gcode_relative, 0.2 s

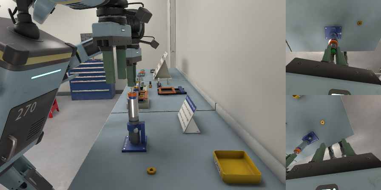R 425 -136 308, 0 -1 -100, -21 -98 1, 54. L 424 101 246, -1 -1 -100, -18 -98 1, 16. Base. Camera 543 -631 386, -11 96 -25, 99 10 -4

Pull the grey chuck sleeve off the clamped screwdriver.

T1 G91 G1 X-0.4 Y1.0 Z-0.1 A0.0 B-0.7 C-17.8 S53.9
T2 G91 G1 X-0.2 Y2.3 Z20.1 A0.0 B0.0 C0.0 S0.0
